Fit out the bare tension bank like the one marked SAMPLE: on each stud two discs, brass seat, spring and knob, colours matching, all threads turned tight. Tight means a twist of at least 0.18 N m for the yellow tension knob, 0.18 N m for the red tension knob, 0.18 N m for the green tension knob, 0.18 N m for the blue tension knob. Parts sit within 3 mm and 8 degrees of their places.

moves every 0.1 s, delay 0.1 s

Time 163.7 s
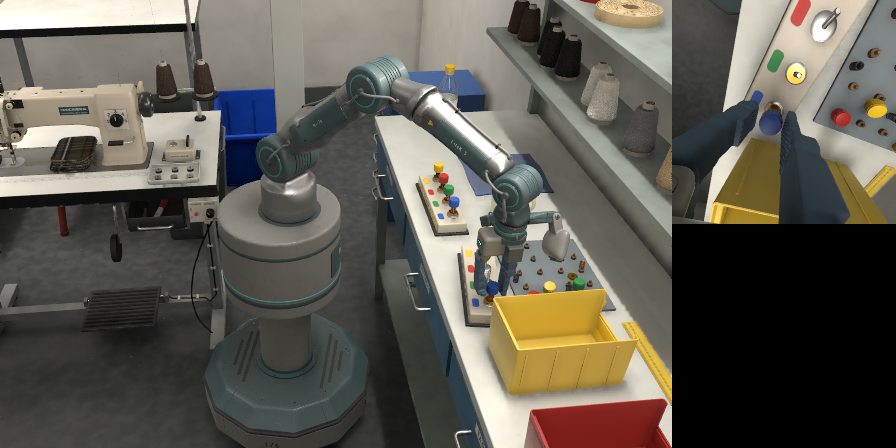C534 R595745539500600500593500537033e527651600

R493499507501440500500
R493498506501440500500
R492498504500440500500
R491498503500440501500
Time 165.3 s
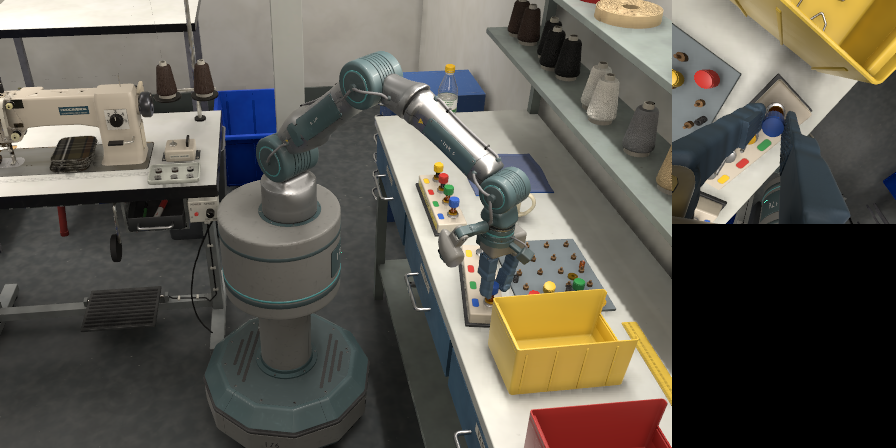C534 R588745536500600500415500447024e524650599

hold
hold
hold
hold
R499498503499516500500
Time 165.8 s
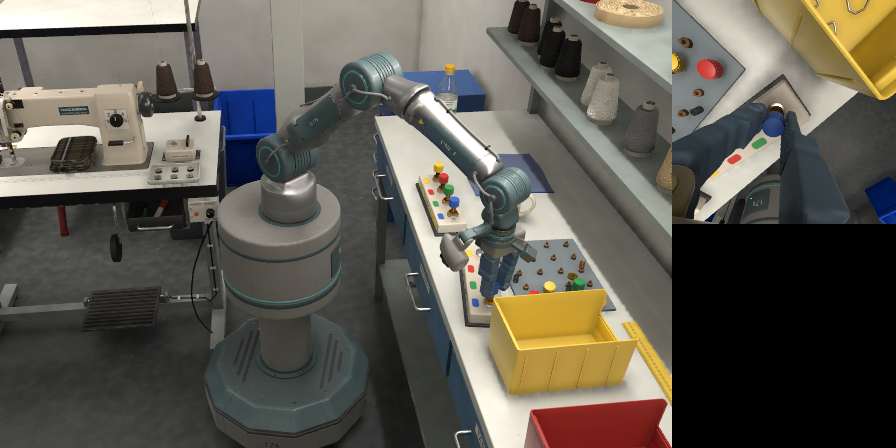C534 R588745536500600500417500445024e524650599

R498498505499533500500
R498498506499547500500
R499498508500555499500
R501498508500560499500
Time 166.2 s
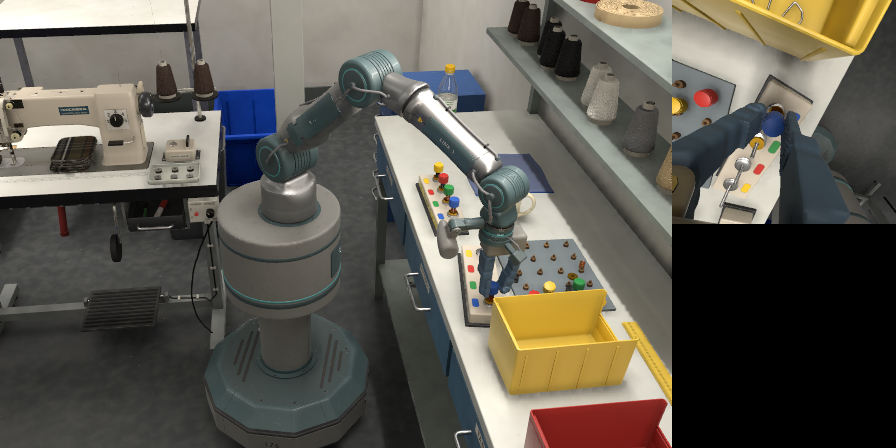C534 R588745537500600500400500503024e524648600

R502498508500561499500
R504498507500561499500
R505498506499560499500
R506498505499560499500
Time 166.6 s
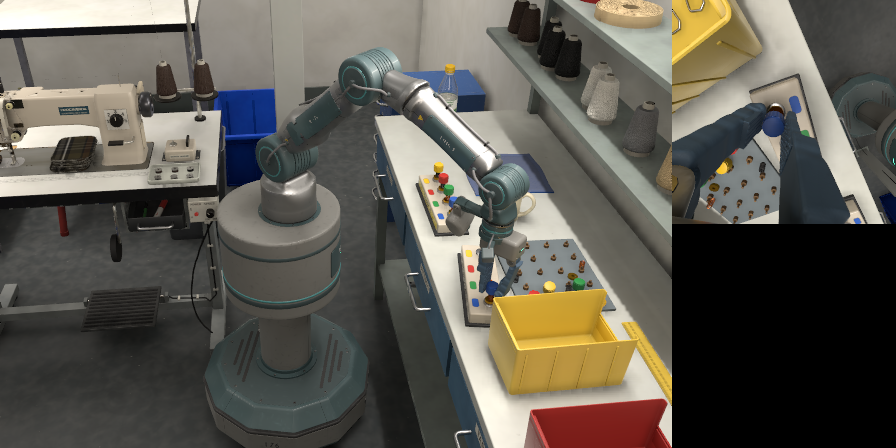C534 R589745540499600500439499579024e524648601

R507498504499561499500
R508498502499561499500
R508498500499560499500
R507498498498560499500
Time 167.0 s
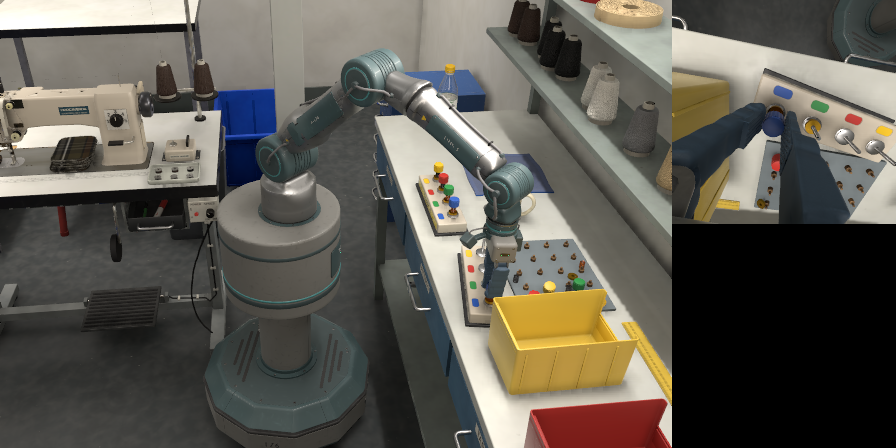C534 R591745541499600501521499598024e526649601

R507498497498561499500
R506498496498561499500
R505498495498560500500
R503498494498560500500
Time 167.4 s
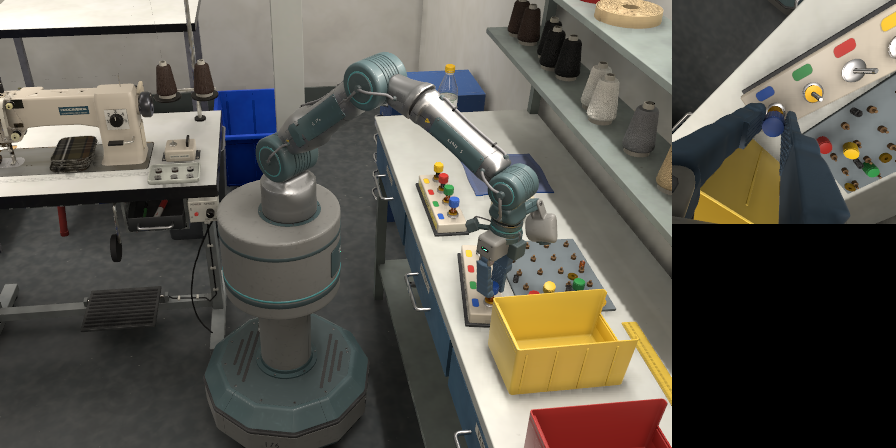C534 R593745539500600501589500546024e527651600

R502498493498561500500
R500498493498561500500
R499498493498561500500
R497498494499561500500
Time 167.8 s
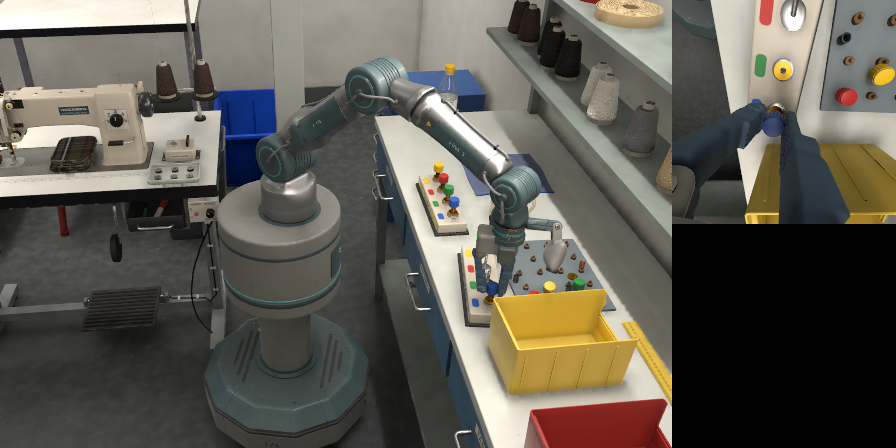C534 R594745537500600501592500461024e528652599

R496498495499561500500
R494498496499560500500
R493498497499560500500
R493498499499560501500
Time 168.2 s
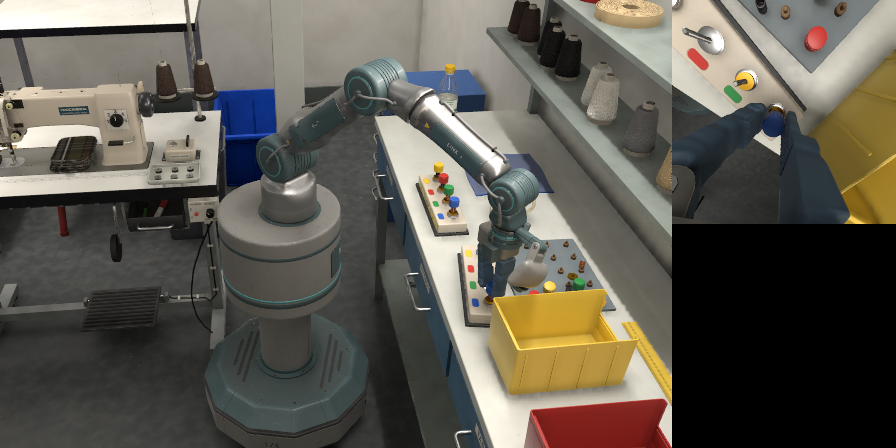C534 R592745535501600501529501404024e527652598

R493498500499559501510
R493498501499552501509
R495498502499541500500
R497499503499524500500
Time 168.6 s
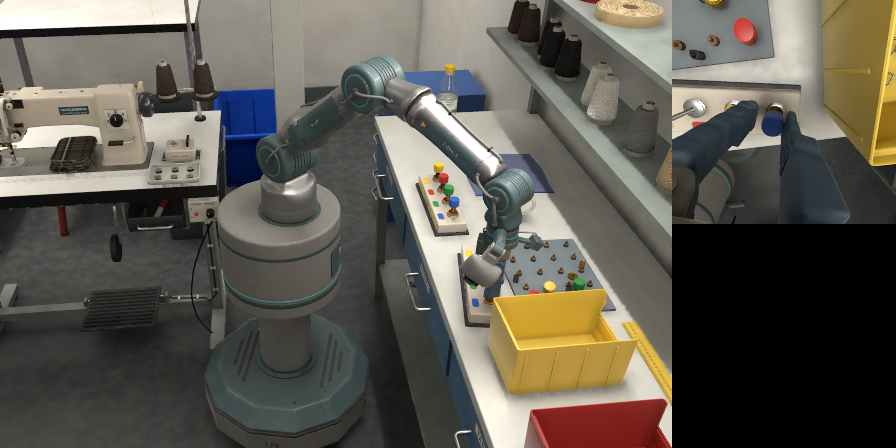C534 R590745534501600500456500410033e525651598

hold
R499499502
hold
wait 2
R500499500500484501500
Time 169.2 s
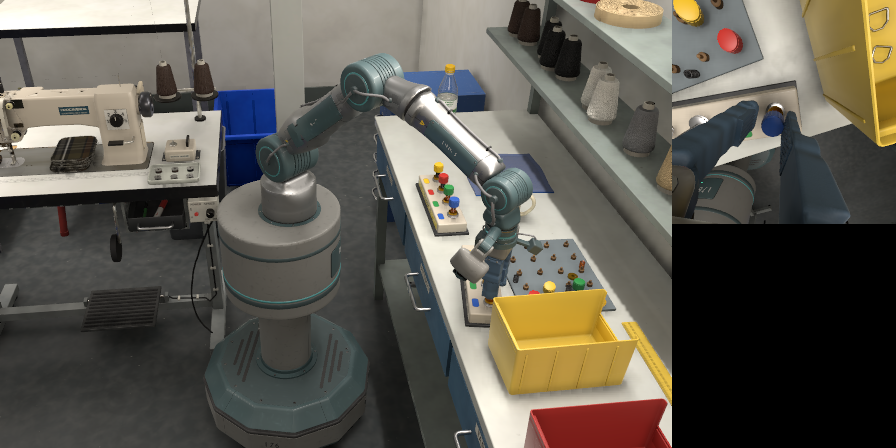C534 R589745535500600500449500414033e525650599

R502499498500467501500
R505499497501452500500
R506498499501444500500
R506498502500441500500
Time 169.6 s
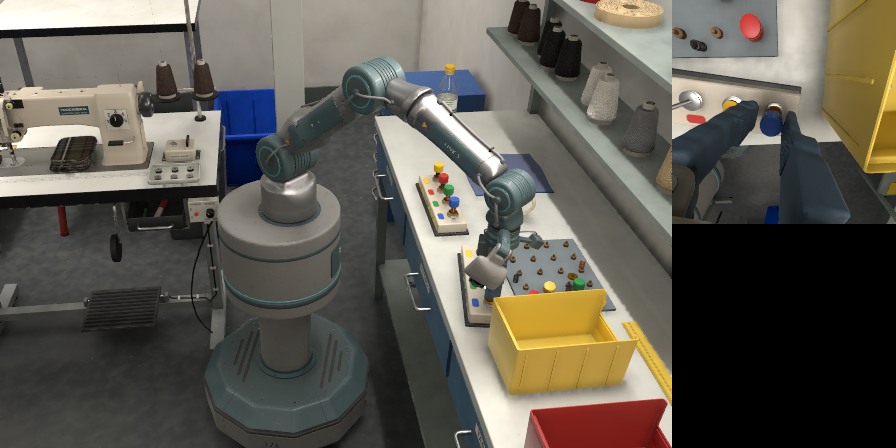C534 R591745534500600500498500400033e527653597

R507498504500440500500
R506499505500440500500
R505499506500440500500
R503498508500440500500
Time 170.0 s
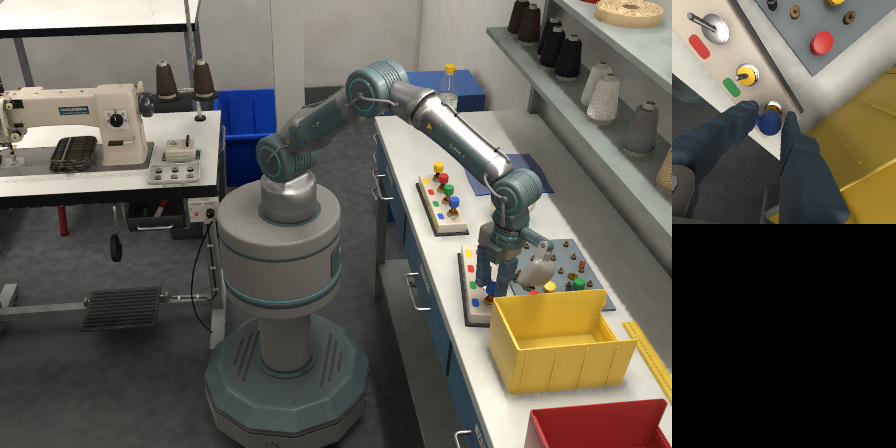C534 R594745535500600500575500434033e528653598

R502498509501440500500
R500498509501440500500
R498498509501440500500
R497498508500440500500
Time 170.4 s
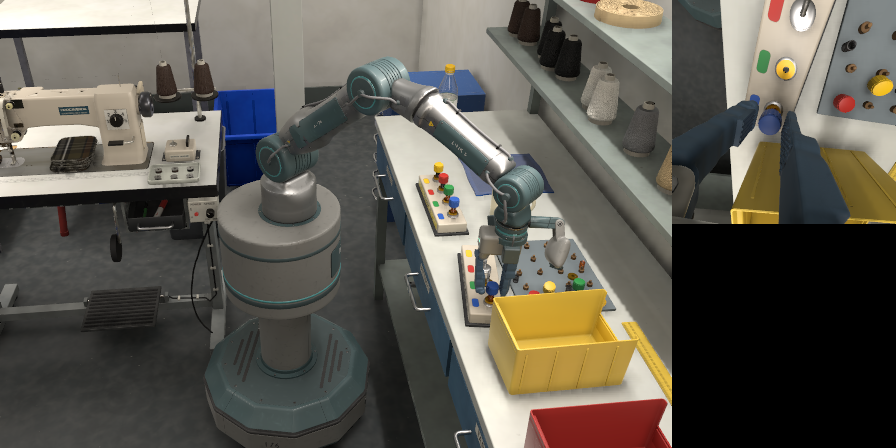C534 R595745538500600500599500516033e528651600

R496498508500440500500
R494499507501439500500
R492499505501439500500
R491498503500440500500
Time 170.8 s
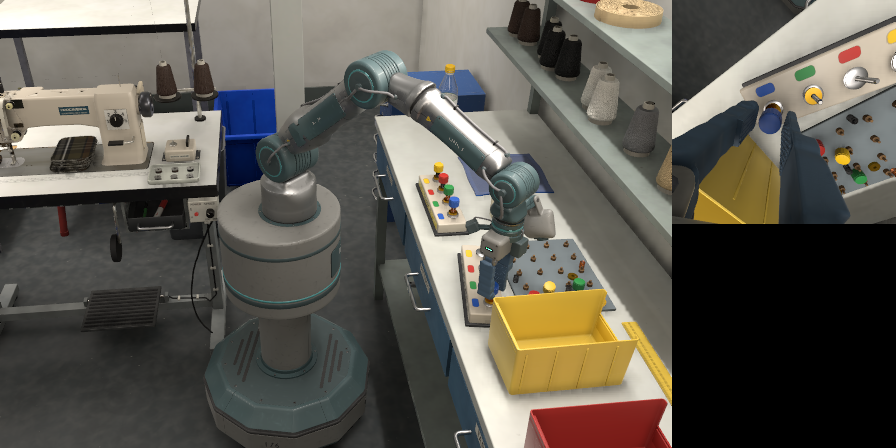C534 R593745541500600500550500586033e526649602

R491498503500440500500
R491498501500440501500
R492499499501440501500
R493498497501440501500
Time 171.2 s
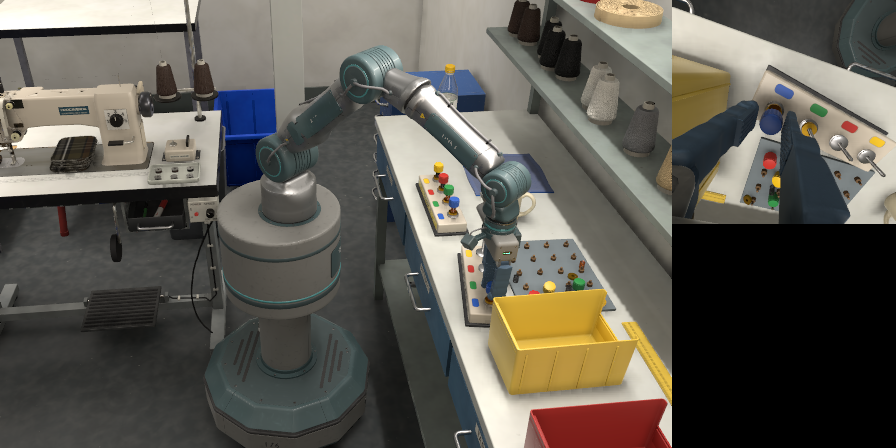C534 R590745541500600500466500594033e524647602

R493499496500440500500
R494498495500440500500
R495498494500440500500
R498498493500440501500
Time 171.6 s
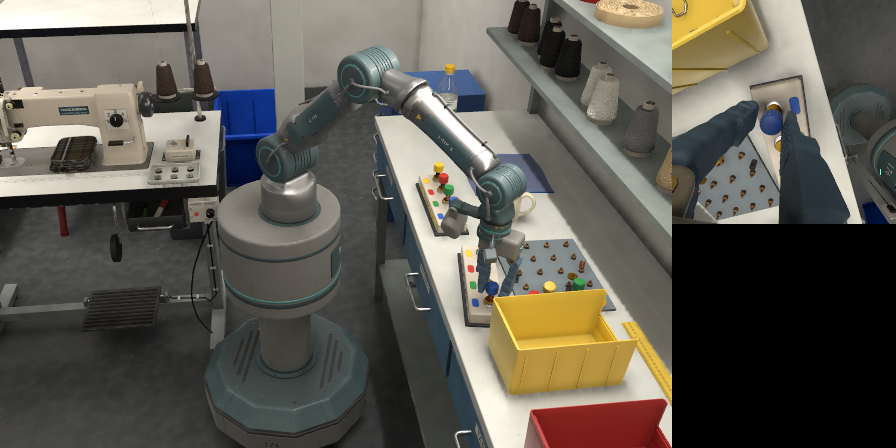C534 R587745539500600500406500534033e523647601

R500499493500441501481
R502499495500448500500
R503499497500459500500
R502498500500476500500
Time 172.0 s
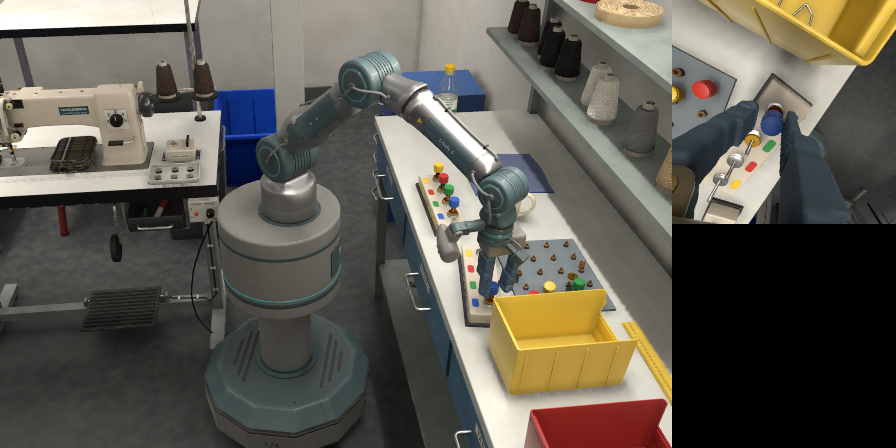C534 R588745536500600500410500457027e524649599

hold
R500498501
hold
hold
hold
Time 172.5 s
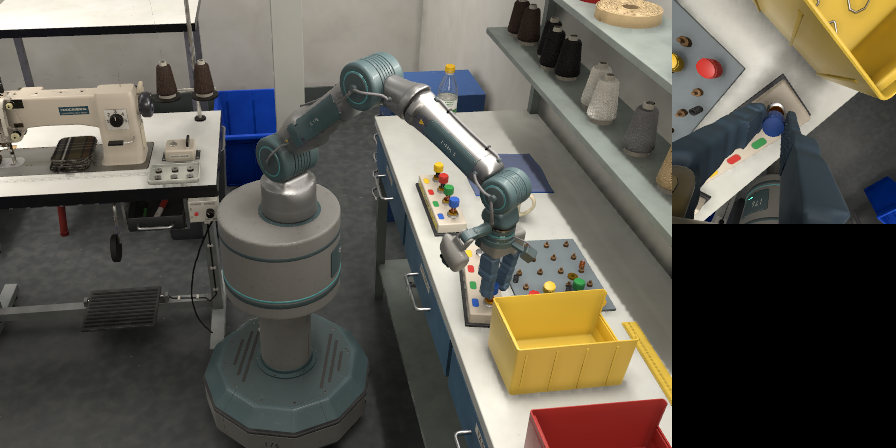C534 R588745536499600500417500445024e525650599

R499498503499516499500
R498498504499533499500
R499498506500547499500
R499498507500555499500
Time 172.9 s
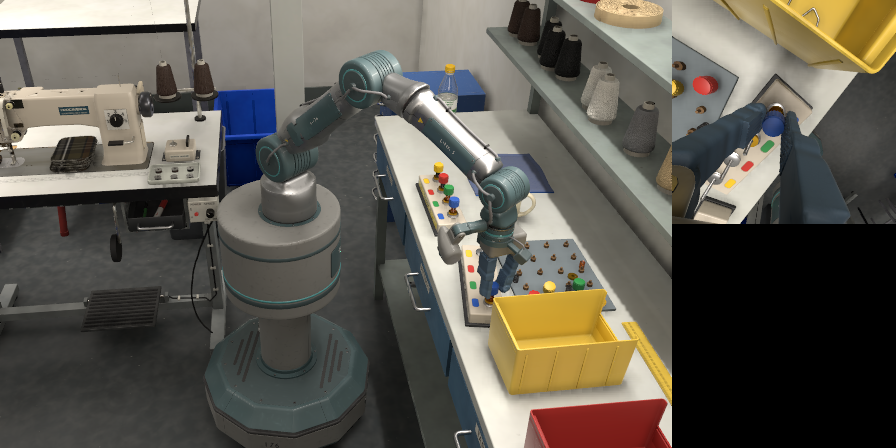C534 R588745537500600500402500482024e524649600

R501498508500560499500
R502498507500561499500
R504498507499560499500
R505498506499560499500
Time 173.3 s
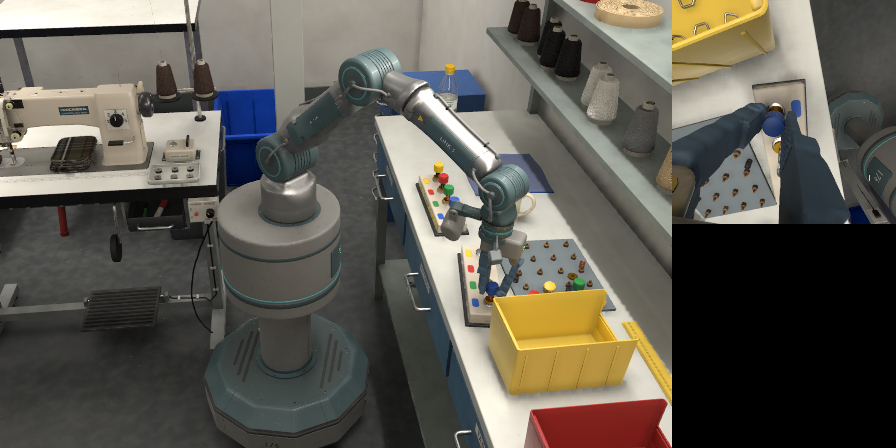C534 R588745539499600500423499564024e524648601

R506498505499560499500
R507498503499560498500
R507498501499560498500
R507498500499560499500
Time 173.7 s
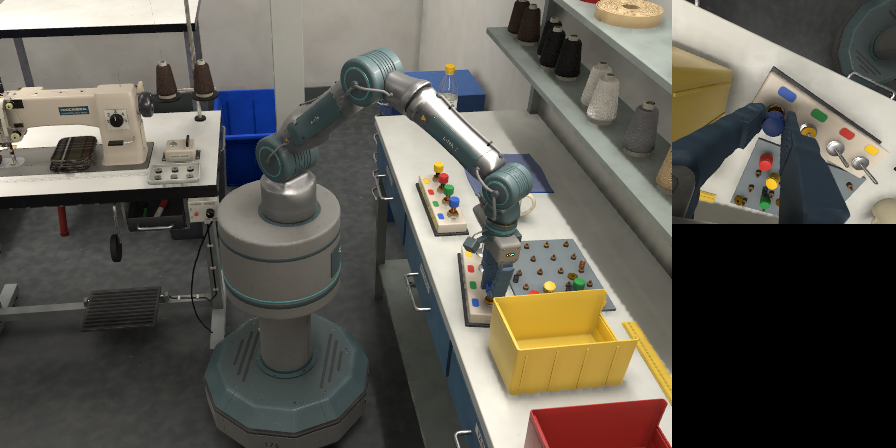C534 R591745541499600501500499600024e525649601

R507498498498560499500
R507498497498560499500
R506498496498560499500
R504498495498560500500
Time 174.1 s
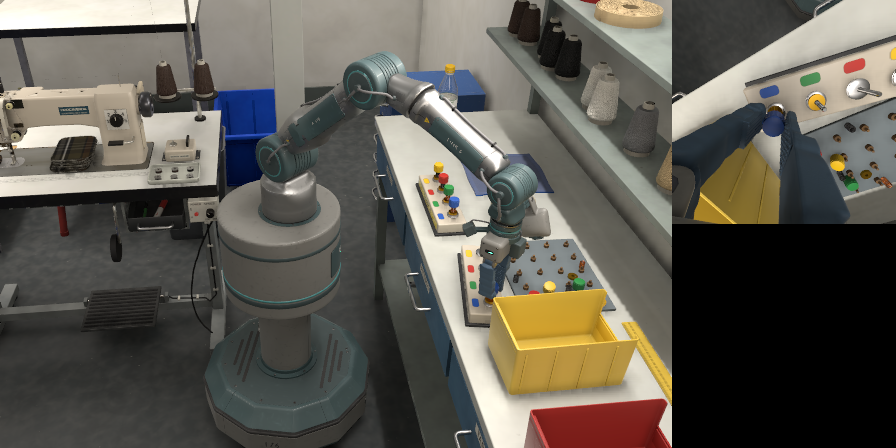C534 R593745540500600501577499564024e527650600

R503498494498560500500
R502498494498560500500
R500498493498560500500
R498498494499560500500
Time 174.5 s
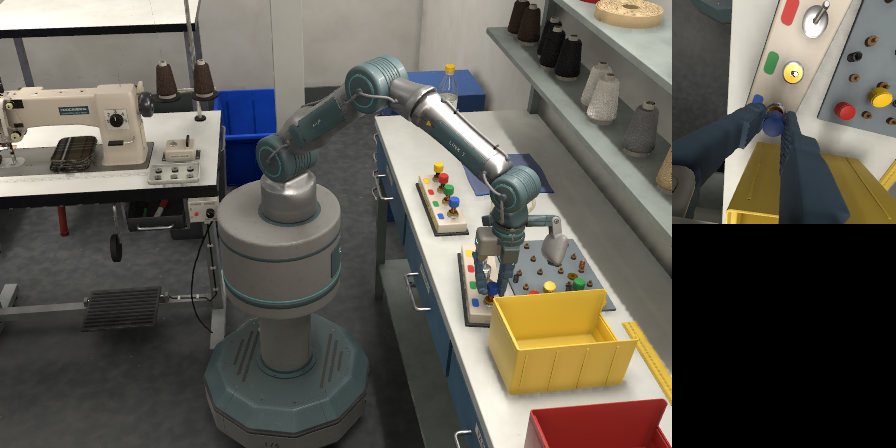C534 R594745537500600501598500482024e528652599

R497498494499561500500
R496498495499561500500
R494498496499560500500
R494498497499560500500
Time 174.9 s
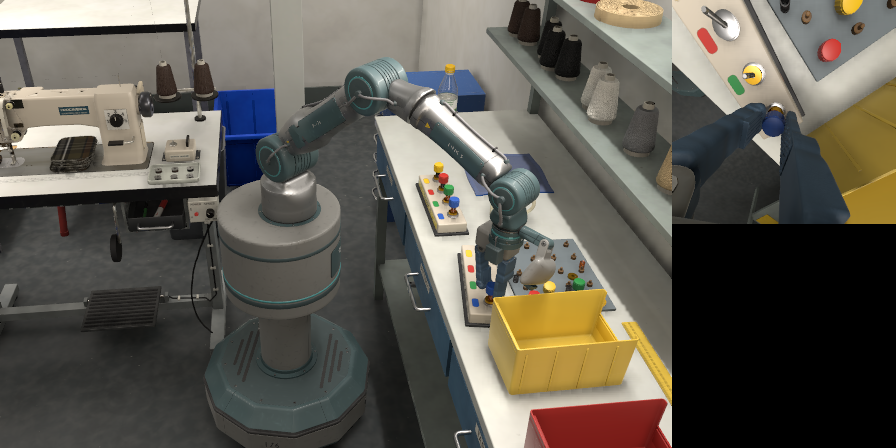C534 R592745535501600501549500413024e527652598

R493498499499560501500
R493498500499559501510
R494498501499552501509
R495498502499541500500
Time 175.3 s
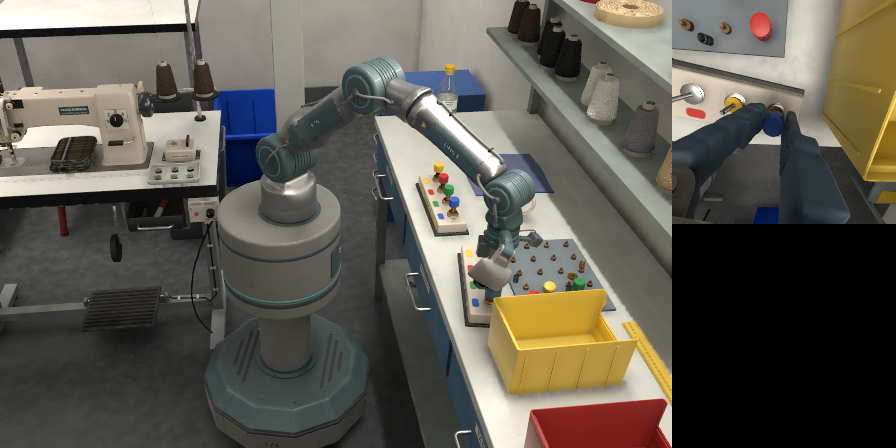C534 R590745534501600500468501405026e526651598

R497498502499524501500
hold
R499499502500501500500
hold
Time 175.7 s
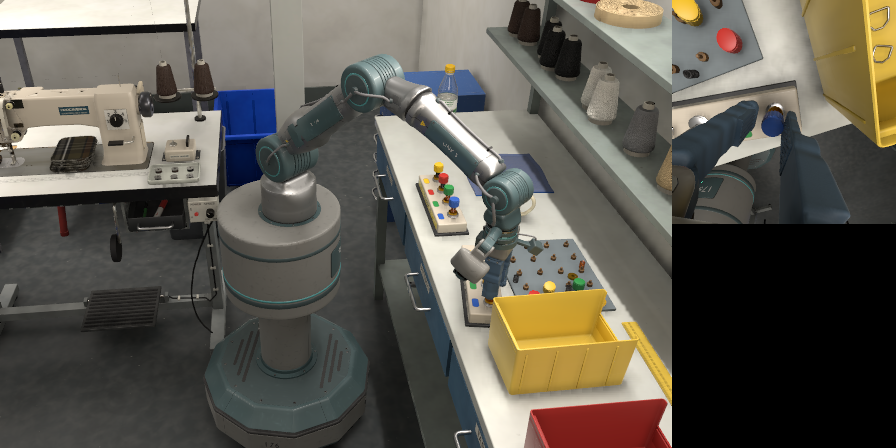C534 R589745534500600500449500414033e525650598

hold
hold
R500499499500484500500
R502499498500467500500
